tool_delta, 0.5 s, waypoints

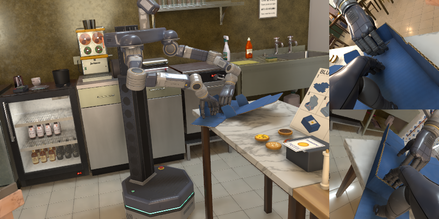R 196 497 1554, 0 100 0, 66 0 75, 53, tips 15 13 124, 21 81 125, 4 80 125, -12 81 121, -28 84 109. L 309 499 1647, 1 100 -2, 55 1 83, 88, tips 14 5 124, 21 -97 126, 4 -99 124, -12 -99 122, -28 -98 106. Base. Camera 1335, -2 28 96, 100 8 0

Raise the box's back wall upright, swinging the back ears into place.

R499499511500500500499t500500500i500500500m500501500r500500500l500500500 L500507473498501501488t501488502i500507500m500504501r500508500l500505502 B500500500
